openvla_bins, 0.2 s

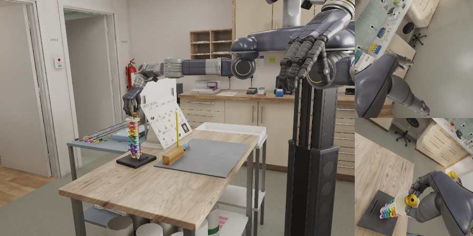R -226 -27 1465, 4 97 22, -66 19 -73, 25, tips 15 27 124, 24 67 125, 6 66 125, -10 43 56, -22 42 51. L 260 -76 575, 4 97 23, 92 -12 38, 96, tips 15 12 123, 21 -106 124, 4 -106 125, -13 -107 122, -28 -104 102. Base. Camera 565, -4 -97 -23

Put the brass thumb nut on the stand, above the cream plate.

128 131 128 128 128 128 26 128 128 128 128 128 128 128 128 128 128 128 128 128 128 128 128 128 128 128 128 128 255 128 128 128 128 128 128 128 128 128 128 128 128 128 128 128 128 128 128
